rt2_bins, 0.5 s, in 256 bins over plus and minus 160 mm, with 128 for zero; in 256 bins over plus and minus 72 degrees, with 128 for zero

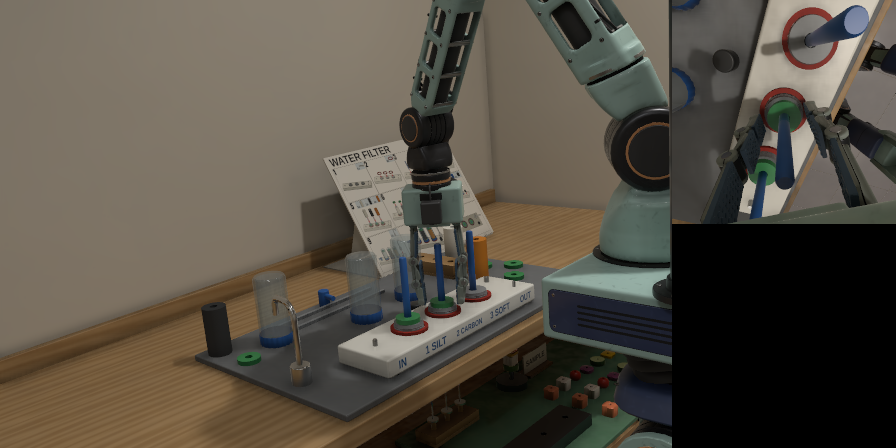R 374 33 945, 0 0 -100, -83 -56 1, 51. Base. Camera -394 953 1353, 72 -66 -22, -69 -72 -11

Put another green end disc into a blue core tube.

0 128 124 207 128 128 129 160 128 128 128
